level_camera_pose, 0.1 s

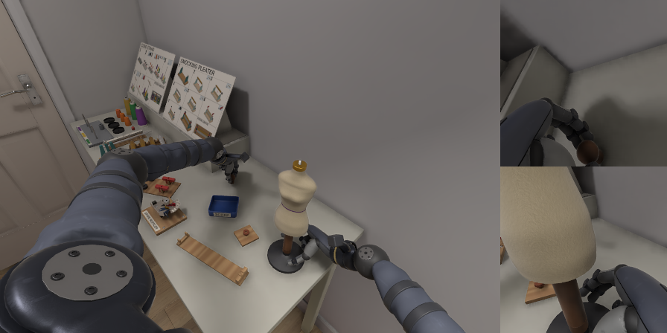R 109 600 415, -75 66 4, -2 -8 100, 66, tips 15 6 124, 24 87 125, 6 88 125, -10 40 66, -21 39 59. L -74 610 739, 0 100 0, -28 0 -96, 21, tips 15 -30 124, 24 -67 125, 6 -66 125, -10 -40 63, -21 -39 57. Base. Head 45 37. Camera 1439, 0 60 80, 100 0 0
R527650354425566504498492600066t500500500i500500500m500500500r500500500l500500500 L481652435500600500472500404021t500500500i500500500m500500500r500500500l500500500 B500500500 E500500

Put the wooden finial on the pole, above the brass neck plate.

L481651435500600500472500404006t500491498i499504499m500504499r500500498l501500498
